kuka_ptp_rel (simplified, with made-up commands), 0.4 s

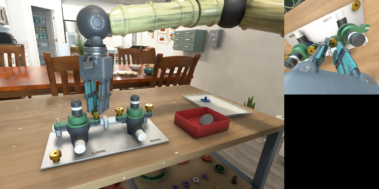R joints 103 0 78 86 104 80 -47, 672 279 917, 0 0 -100, 77 64 0, 23. Torso joints 567. Camera 221 424 1105, 79 -53 -31, -55 -83 4

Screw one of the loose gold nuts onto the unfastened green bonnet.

PTP_REL {A1 2.98, A2 -0.24, A3 -3.19, A4 1.69, A5 3.17, A6 -3.21, A7 43.44}
GRIP(19.4)
